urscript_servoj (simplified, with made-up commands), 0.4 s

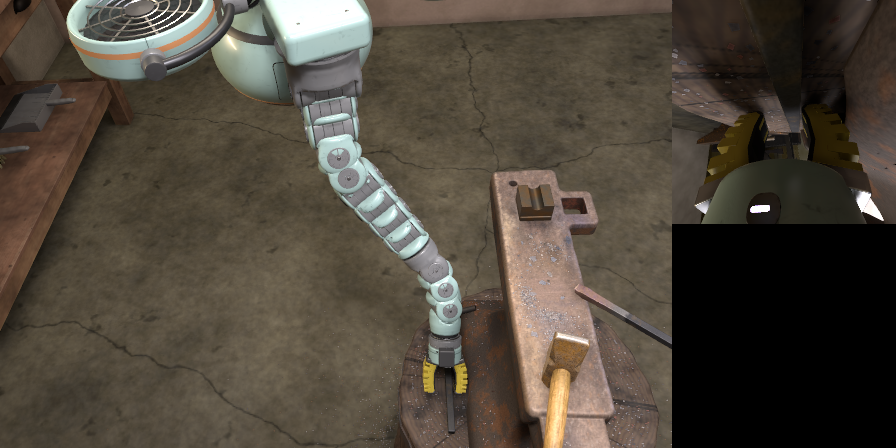R joints 8 7 -15 4 -100 -13 102, 602 95 494, 58 -24 -77, 38 93 -1, 40. Torso joints 478. Camera 1101 -202 1735, -63 14 -76, 32 94 -9
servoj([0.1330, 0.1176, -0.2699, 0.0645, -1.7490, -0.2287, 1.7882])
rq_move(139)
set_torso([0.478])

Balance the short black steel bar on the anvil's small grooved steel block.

servoj([0.1163, 0.1242, -0.2653, 0.0581, -1.7458, -0.2305, 1.8142])
rq_move(255)
